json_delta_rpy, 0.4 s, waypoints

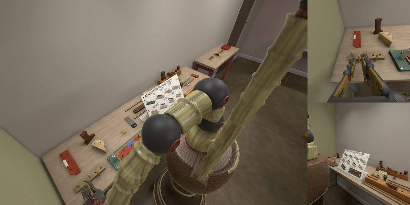R 444 494 86, 80 -17 -58, -21 -98 -1, 19. Base. Camera 50 516 914, 36 -63 -69, -86 -51 2

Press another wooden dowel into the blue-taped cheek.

{"arm": {"position": {"x": 39.1, "y": -8.8, "z": -34.5}, "rotation": {"roll": 0.0, "pitch": 0.0, "yaw": 0.1}}}
